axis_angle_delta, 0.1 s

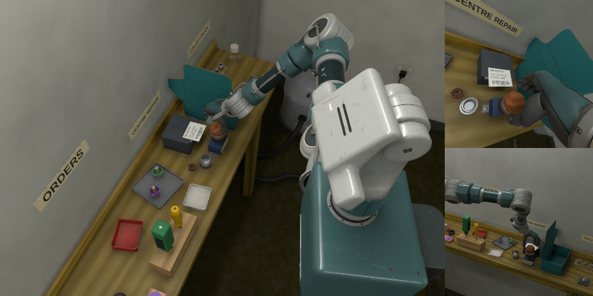R 352 -554 137, 0 -2 -100, 70 -72 1, 67, tips 15 6 124, 21 88 125, 4 89 125, -12 87 121, -28 90 109. Base. Camera 221 311 1185, 8 -59 -81, -99 -12 0

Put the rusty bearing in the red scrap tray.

position: 1.4 2.1 1.5; rotation: 0.06 -0.16 0.99 0.2; gripper: 6.6; thumb: 0.0 -0.1 0.0; index: 0.0 0.0 0.0; middle: 0.1 -0.1 0.0; ring: 0.0 0.1 0.0; little: 0.0 0.0 0.0
base: 0.0 0.0 0.0
